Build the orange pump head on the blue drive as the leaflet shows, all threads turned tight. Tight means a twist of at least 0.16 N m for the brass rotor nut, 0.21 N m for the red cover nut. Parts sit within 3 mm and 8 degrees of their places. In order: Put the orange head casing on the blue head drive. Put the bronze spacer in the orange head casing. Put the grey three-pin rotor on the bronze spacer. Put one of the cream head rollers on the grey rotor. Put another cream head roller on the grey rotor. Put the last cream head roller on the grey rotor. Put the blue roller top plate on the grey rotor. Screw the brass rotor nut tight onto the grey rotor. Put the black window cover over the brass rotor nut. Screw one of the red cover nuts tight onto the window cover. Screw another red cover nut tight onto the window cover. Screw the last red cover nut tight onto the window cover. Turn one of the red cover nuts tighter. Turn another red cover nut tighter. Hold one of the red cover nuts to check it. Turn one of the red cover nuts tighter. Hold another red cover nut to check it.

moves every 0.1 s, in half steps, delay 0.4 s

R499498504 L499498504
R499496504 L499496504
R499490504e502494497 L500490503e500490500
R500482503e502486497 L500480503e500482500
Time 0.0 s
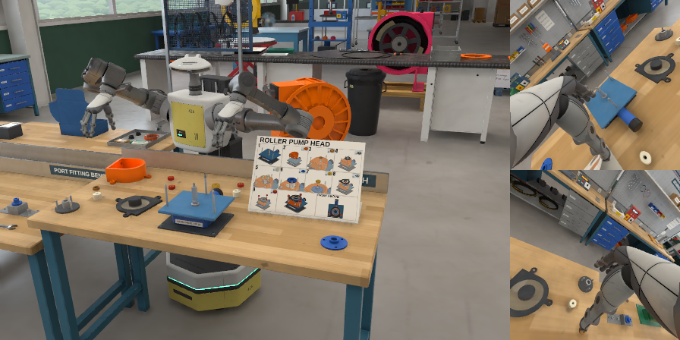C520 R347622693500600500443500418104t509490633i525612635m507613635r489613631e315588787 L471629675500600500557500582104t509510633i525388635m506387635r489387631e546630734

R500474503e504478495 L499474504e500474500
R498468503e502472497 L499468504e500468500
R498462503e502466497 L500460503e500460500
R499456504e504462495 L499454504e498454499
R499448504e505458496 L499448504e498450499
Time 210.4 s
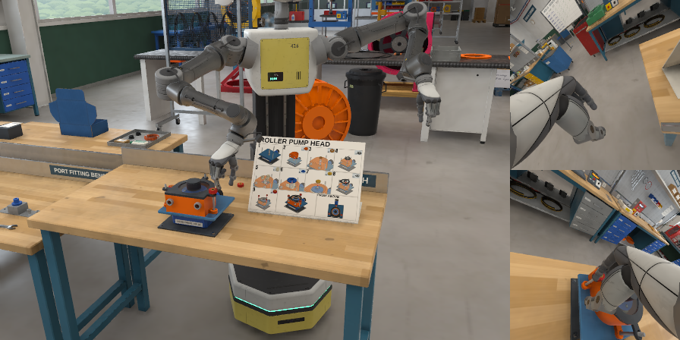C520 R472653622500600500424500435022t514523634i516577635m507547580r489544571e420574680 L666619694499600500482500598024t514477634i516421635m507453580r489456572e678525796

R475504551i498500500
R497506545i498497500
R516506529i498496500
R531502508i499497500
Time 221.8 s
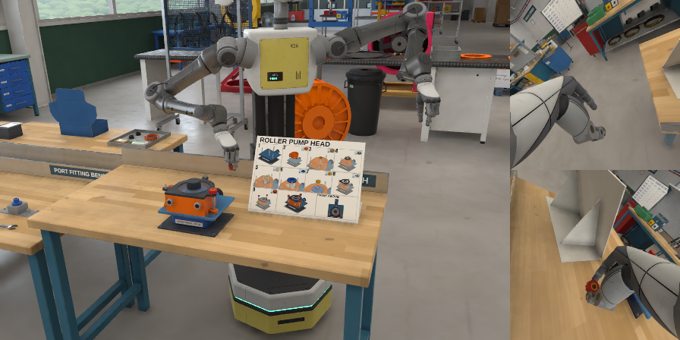C520 R472665705500600501545500411012t516532633i517571635m507549568r489547560e388605775 L666619694499600500482500598024t514477634i516421635m507453580r489456572e678526796

R438460422499526502500e493486465
R438462422499526502500e497490463
R440466420499526502500e499494462
R438468419499526502500e501494458
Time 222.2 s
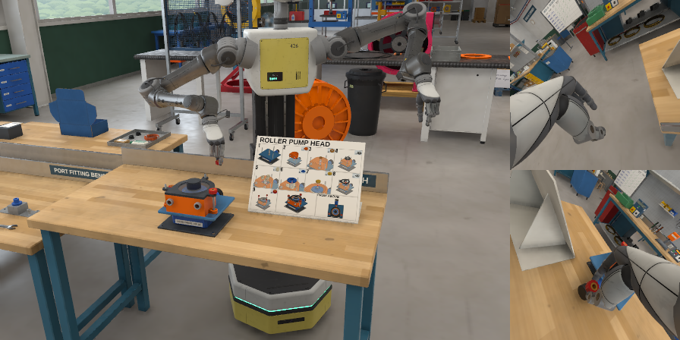C520 R460654688501600500526500404012t516532633i517571635m507549568r489547560e384599767 L665619694499600500482500598024t514477634i516421635m507453580r489456572e678526796

R438470419499526502500e502496457
R438474419499524502500e503498455
R436478418499526502500e506500452
R436480418499526502500e510502450
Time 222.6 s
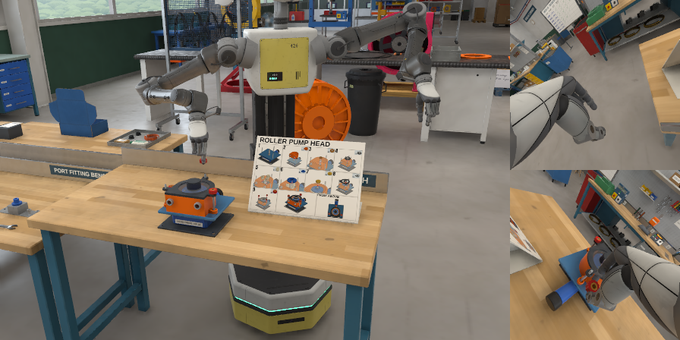C520 R446646671500600500507500400012t516532633i517571635m507549568r489547560e383596759 L665619694500600500482500598024t514477634i516421635m507453580r489456572e678526796

R437486421499526502500e513504450
R442492424497524500500e514506451
R449500435497520500500e515510456
R461508449499516502500e516512465
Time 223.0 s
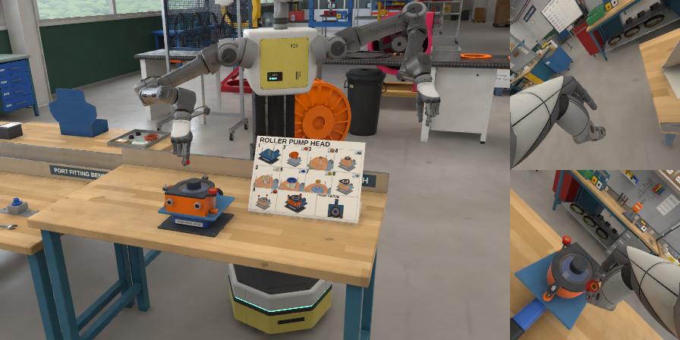C520 R432641652500600501487501401012t516532633i517571635m507549568r489547560e383595749 L665619694500600500482500598024t514477634i516421635m507453580r489456572e678526796

R477518471499510502500
R490522490498506503500
R497514500
R500504503
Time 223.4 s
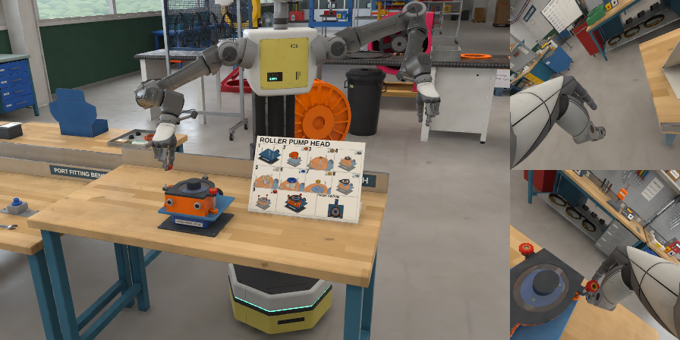C520 R420640636501600501470501404012t516532633i517571635m507549568r489547560e386596739 L665619694500600500482500598024t514477634i516421635m507453580r489456572e678526796

hold
hold
hold
hold
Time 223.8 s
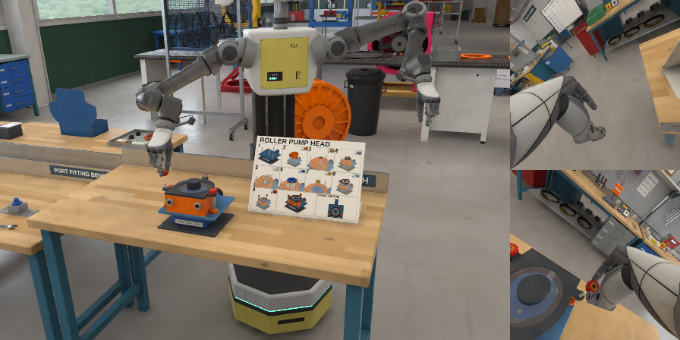C520 R418643633500600500467500406012t516532633i517571635m507549568r489547560e388598736 L665619694500600500482500598024t514477634i516421635m507453580r489456572e678525796

hold
R500496503
hold
R500498503
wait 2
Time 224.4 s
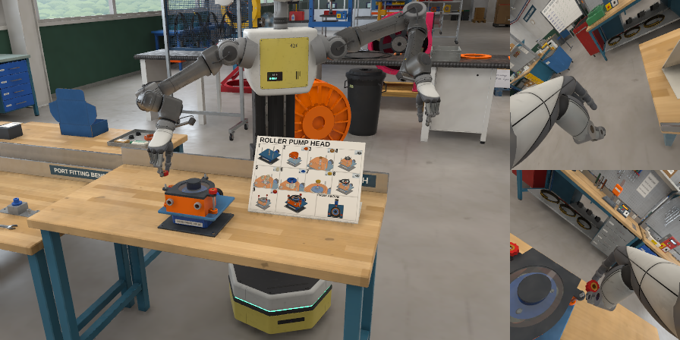C520 R418644633499600500467500406012t516532633i517571635m507549568r489547560e388598736 L665619694500600500482500598024t514477634i516421635m507453580r489456572e678526796

R499500504501500498500
R498506509
R498518506
R499530504
R500534503
R499532502e510524503
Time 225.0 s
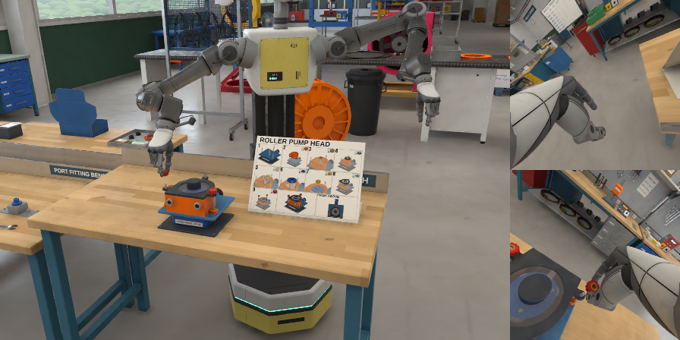C520 R418644633500600500467500406012t516532633i517571635m507549568r489547560e388598736 L665619694500600500482500598024t514477634i516421635m507453580r489456572e678526796

R499524502
R500514503
R500510503
R500508503
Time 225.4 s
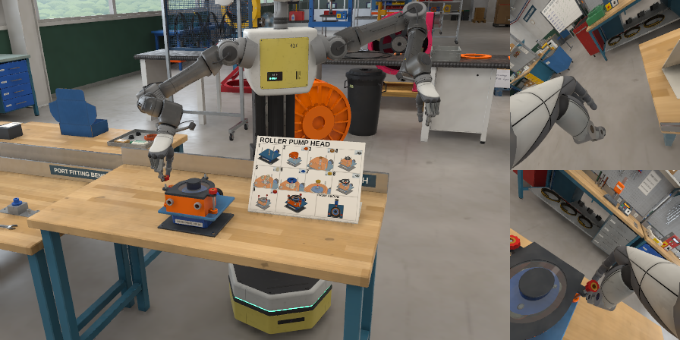C520 R418649634500600501467501406012t516532633i517571635m507549568r489547560e389600737 L665619694500600500482500598024t514477634i516421635m507453580r489456572e678526796

hold
hold
hold
R500502503
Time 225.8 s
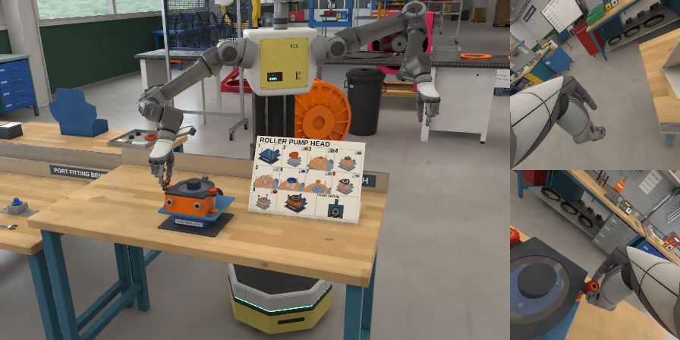C520 R418654634500600500467500406012t516532633i517571635m507549568r489547560e390603738 L665619694500600500482500598024t514477634i516421635m507453580r489456572e678525796

R500504503
hold
hold
R500504503
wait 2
R499498502500500500500
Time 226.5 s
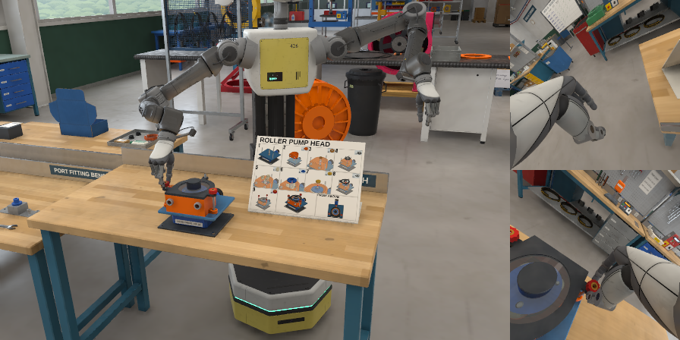C520 R418654634500600500467500406011t516533633i517572635m507549568r489547560e390603738 L665619694500600500482500598024t514477634i516421635m507453580r489456572e678526796

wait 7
Rt502507498i501492498
Rt500502500i500498500
Rt500499500i500501500
hold
Rt500499500i500501500
Ri500501500
Rt499497500i500503500
Ri500503500
Rt499496500m500499502r500499502
Rt500496500m500499506r500499505
R498496509i500501500m500500506r500499506
